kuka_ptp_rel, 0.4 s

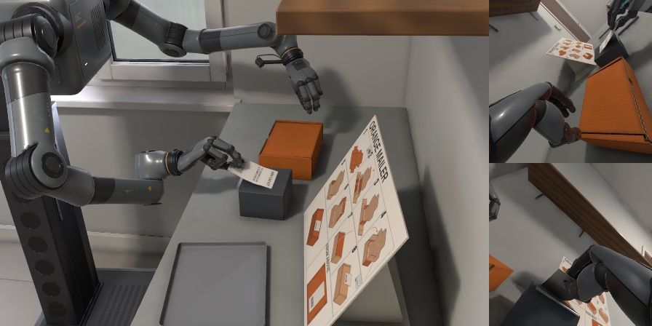R joints 11 51 -69 101 -80 -80 126, 494 -169 113, 90 -13 -41, 40 -6 91, 0, tips 17 40 122, 24 53 124, 6 52 124, -13 40 60. L joints 32 34 -23 86 73 -57 -50, 671 138 122, 29 -16 -94, -35 90 -26, 30, tips 16 -23 123, 26 -70 125, 6 -70 125, -13 -40 66. Torso joints 700. Base. Camera 647 -1302 778, -10 86 -50, 99 9 -5

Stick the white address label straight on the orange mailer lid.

R: PTP_REL {A1 0.64, A2 4.87, A3 1.77, A4 10.03, A5 3.81, A6 0.18, A7 -5.94}
R: GRIP(0.1)
R: SET_ring({ring_x 0.0, ring_y 1.0, ring_z -1.7})
L: PTP_REL {A1 -0.07, A2 0.08, A3 0.04, A4 0.24, A5 -0.05, A6 -0.04, A7 0.14}
